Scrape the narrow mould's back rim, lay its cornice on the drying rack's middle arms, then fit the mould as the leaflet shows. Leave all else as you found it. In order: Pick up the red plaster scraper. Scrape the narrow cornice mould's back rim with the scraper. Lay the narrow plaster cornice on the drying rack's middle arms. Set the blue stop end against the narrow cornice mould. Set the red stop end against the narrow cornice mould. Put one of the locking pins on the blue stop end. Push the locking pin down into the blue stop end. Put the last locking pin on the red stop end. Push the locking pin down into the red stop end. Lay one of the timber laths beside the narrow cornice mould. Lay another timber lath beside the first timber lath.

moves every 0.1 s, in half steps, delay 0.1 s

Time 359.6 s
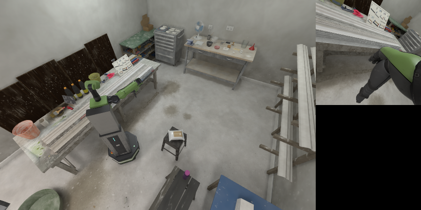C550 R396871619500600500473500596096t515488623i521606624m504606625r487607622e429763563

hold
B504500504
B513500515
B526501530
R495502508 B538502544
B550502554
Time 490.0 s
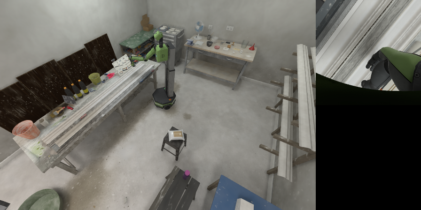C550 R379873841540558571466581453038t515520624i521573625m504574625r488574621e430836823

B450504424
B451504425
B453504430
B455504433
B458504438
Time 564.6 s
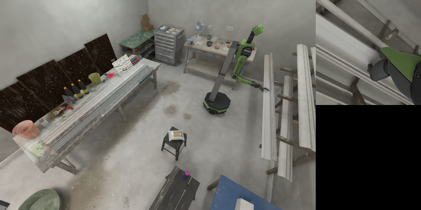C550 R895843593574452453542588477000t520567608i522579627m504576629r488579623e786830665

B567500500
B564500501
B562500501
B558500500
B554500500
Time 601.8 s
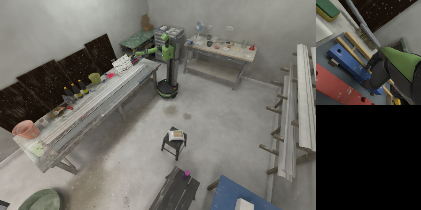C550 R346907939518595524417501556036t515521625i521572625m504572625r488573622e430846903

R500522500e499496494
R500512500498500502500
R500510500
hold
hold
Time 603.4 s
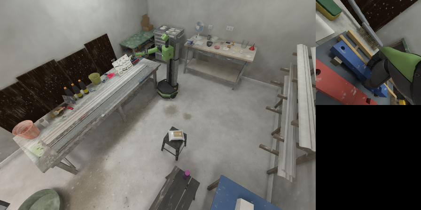C550 R346909939516596525417500555028t515525625i521567626m504568625r488566622e430847902

R498430498503500494500i499489497m500493498
R498442498504500496500t501519494i499487496m500492497r500498499
R500468500m501491497
R500490500r500499500
R500500498t501518495
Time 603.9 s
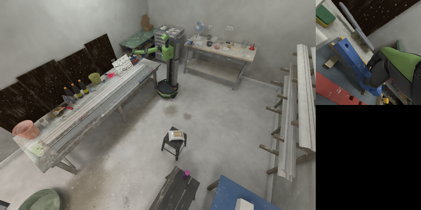C550 R346894939521594527417502556024t516529624i521569625m504568625r488562620e430844905

hold
R500504498
R502526496498500500500
R504548496
R502546496498500502500
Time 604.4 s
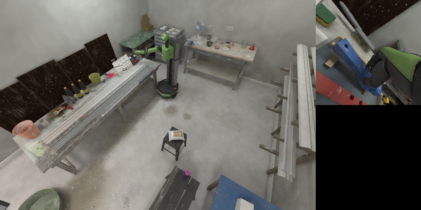C550 R346896939521594527417503556025t515528624i521568625m504568625r488562621e430845904

R500532498
R500522498498500502500
R500522498
R498520498498500502500
R498518500500500502500
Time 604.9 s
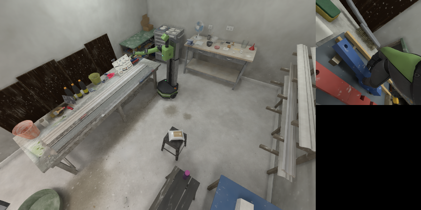C550 R347905938520595525417502556025t515528624i521568625m504568625r488562621e430847903

R498512500500500502500
R498510500498500502500
R498506500
hold
hold
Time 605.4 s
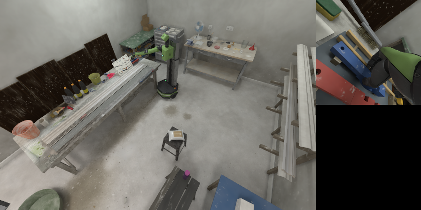C550 R347908939518595524417501556025t516528625i521568625m504567625r488562621e430847902

Rt500510498i500494499m500496499
Rt500501500i500500501m500499500
Rt500499500i500502500m500502500r500502500
Rt500498500i500503500m500503500r500503500
Rt500497500i500504500m500504500r500505500
Rt500494500i500505500m500505500r500509500
Ri500502499m500502500
Rt500497499i500500499m500501500r500505501
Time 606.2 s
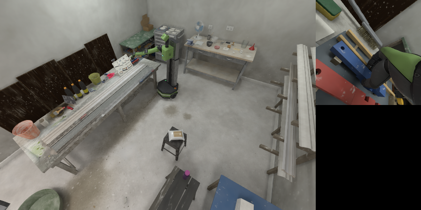C550 R347908939518595524417502556034t516523625i521573626m504572625r488568621e430847902

Ri500499500
hold
R500506500500502502500r500501500
R502512498498504502500
R502516498496504502500t500501500
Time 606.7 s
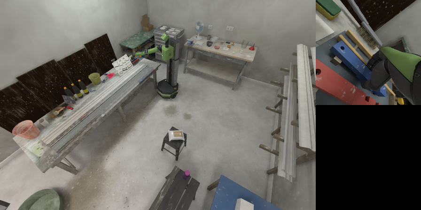C550 R347909939517596524418501557038t515520624i521573625m504573625r488573622e430847902

R500516500498502504500
R500512500
hold
R498502498
hold
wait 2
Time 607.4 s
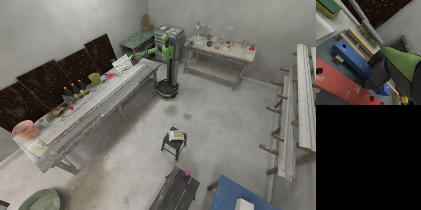C550 R347912939516596522419500558037t516521624i521573625m504573625r488574622e431848902

Rt499503500i500497500m500497500r500496500
Rt499504500i500496500m500496500r500495500
Ri500496500m500496500r500495500
Rt500503500i500496500m500496500r500495500
Rt500503500i500495500m500496500r500495500
Rt500500501i500501500m500496500r500495500
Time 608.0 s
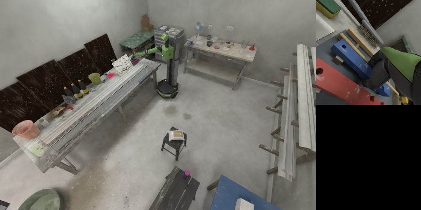C550 R347912939516596522419500558028t515525624i521568625m504568625r488567622e431848902

Rt501503500i500499500m499500500r500499500
Rt501512497i500495498m500499499r500498499
Rt502519494i500490497m500497498r500497499
Rt502519494i500490497m500495498
Rt501519494i500488497m500494498
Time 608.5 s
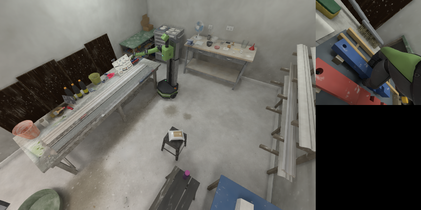C550 R347912939516596522419500558025t515527624i521567625m504567625r487566622e431848902

Rt501518495
hold
R498490500500502498500
R498476500502502496500
R498456498504502496500
R498440498503502494500
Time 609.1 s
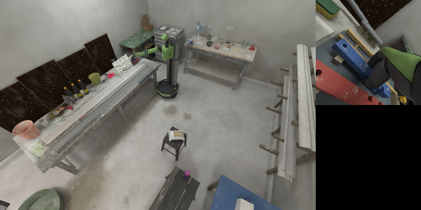C550 R347909939517596522419501559025t516526624i521566625m504566625r487565622e430848902

R498432498503500494500
R498436498503500494500t499519495i499489497m501495499
R500460498
hold
hold
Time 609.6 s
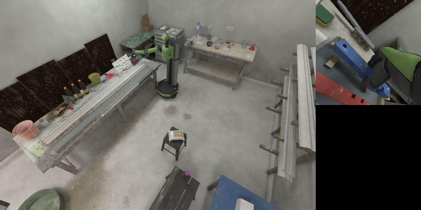C550 R347894939522594525419503559025t515526624i521566625m504566625r487565622e430844904

hold
R522464494511498489500
R547430486520494478500
R558420471520492474500
R560428455518490476500
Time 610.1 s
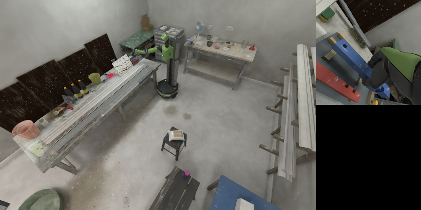C550 R354884937530589534418505557025t515526624i521566625m505566625r487565622e432847908

R553444433512486481500
R543458416507482485500
R530472405501478492500
R518484398496476498500
R503492395490476503500t499519494r501496499
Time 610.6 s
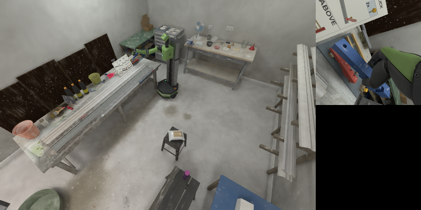C550 R365872917532582547410510543025t515526624i521566625m505566625r487565622e436852910

R491500394486474505500
R483502393485474507500
R479504395485474509500
R479504395485474509500
R479504395485474509500
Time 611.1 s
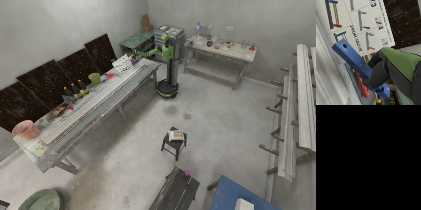C550 R362872888515590542402508519025t515526624i521566625m505566625r488565622e435859898

R481506395485474507500
R485508395487472507500
R489510395486472505500
R493512396488470505500
R497518396492468503500
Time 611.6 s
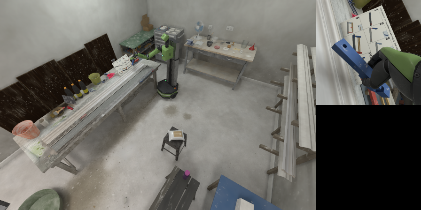C550 R358874860500595531400503492025t515526624i521566625m505566625r488565622e436864883

R503522395494466501500
R510528399496466498500
R516536400500464498500
R520538404502464496500
R524538406502464496500
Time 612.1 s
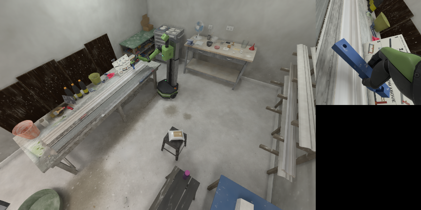C550 R361882832491596527409503460025t515526624i521566625m505566625r488565622e440869867

R524536404502464498500
R524532402500464500500
R526524399498466500500
R526518399498468502500
R526512398496468504500
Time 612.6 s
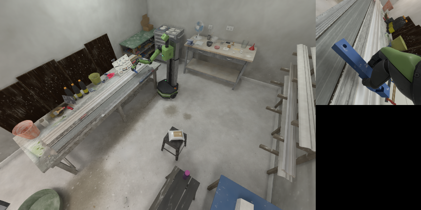C550 R368890806484596523427504432025t515526624i521566625m505566625r488565622e446872852

R524506404494472504500
R515502441496484502500
R506502479
hold
hold
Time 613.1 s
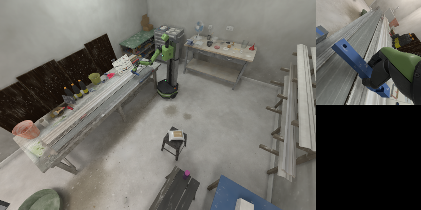C550 R372892790478596518439501421025t515526624i521566625m505566625r488565622e450870841

hold
hold
R500500498 B499500504
B498500518
R500498498500498500500 B496500535
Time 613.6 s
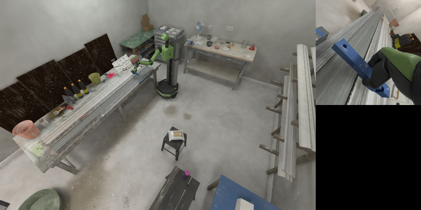C550 R373892788478596518440501420025t515526624i521566625m505566625r488565622e450871841

B495500543
B495500537
B497500520
hold
R498500504
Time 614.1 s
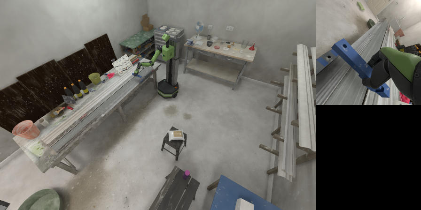C550 R383892771476596515450501414025t515526624i521566625m505566625r488565622e454870831

hold
hold
R504522496
R505546492t498519495i500490498
R507556489498498500500
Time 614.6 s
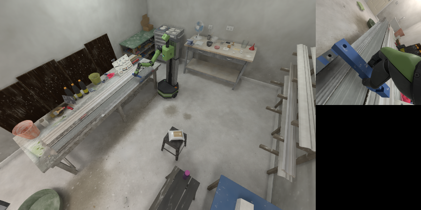C550 R383895771476596515450501414025t515526624i521566625m505566625r488565622e454871832

R509552489
R507544493498500500500
R502534498
R500524500
R500518500
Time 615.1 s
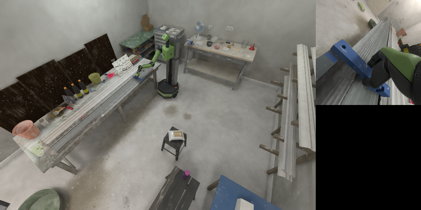C550 R384908769476596513450500413025t514526624i521566626m505566625r488565622e457874833

R502514500
R502510500
hold
R500502500
hold
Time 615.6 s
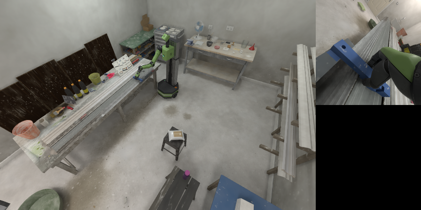C550 R384910769476596513450499413025t514526624i521566626m505566625r488565622e458875834

hold
R498506500498506496500t500520494m500495498
R498508498495512492500
R498508500
R498508500
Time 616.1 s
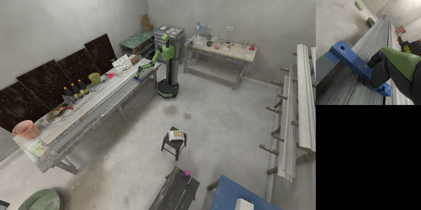C550 R384911769479597512446499416025t514526624i521565625m504566625r488565622e457874833

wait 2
Rt501510497i500496499m500498499r500498499
Rt499500500i500499500m500499500r500499500
Rt500499500i500502500m500502500r500502500
Rt500498500i500504500m500503500r500503500
Rt500498500i500505500m500505500r500505500
Rt501496500i500509501m500506500r500508500
Ri500511501
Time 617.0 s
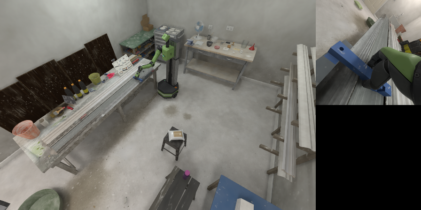C550 R384911768480597512446499416031t513522625i521565624m504569625r488568622e457874833

Rt501499500i500512501
Ri500510501r500501500
Ri501508501
R498498502
R498480502
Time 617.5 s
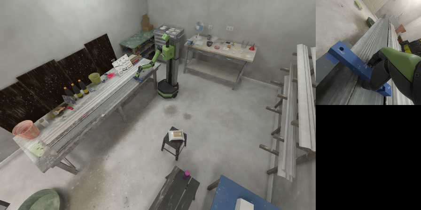C550 R384911768480597512446499416039t514519625i521574625m504573625r488575622e457874833

R498450500
R500422498i500496500
R500430500i499495500
R500468500i499495500
hold
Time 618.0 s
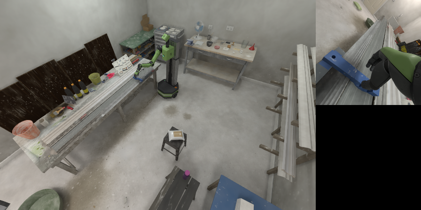C550 R384898769480597512446499416040t515520625i521576626m504573625r488575622e455872832

Ri500499500
hold
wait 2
R500498500
R502498500
hold
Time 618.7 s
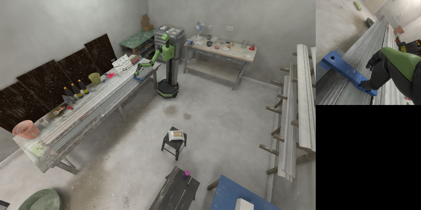C550 R384897769480597512446499416039t515520625i521574626m504573625r488575622e455871831

hold
hold
R487494541502514496500t500501500i500499500r500499500
R477486582503528492500
R472482599503532492500r500499500
R474482599505532494500
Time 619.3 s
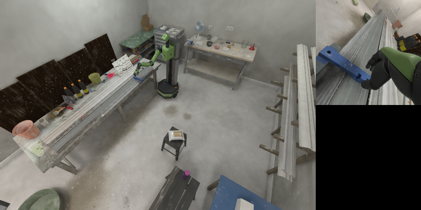C550 R381895777484598515437502422038t515520625i521573626m504573625r488574622e453872836

R476484596504534496500
R474486595502536498500
R470492595502536498500
R468500593502534500500
R468506591502534502500
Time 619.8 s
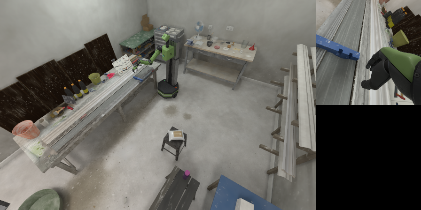C550 R374891803494598521416506447038t515520625i521573626m504573625r488574622e446874850

R470512593502536502500
R474516595502536500500
R480520598504534500500
R488518599506534499500
R496516601508534499500
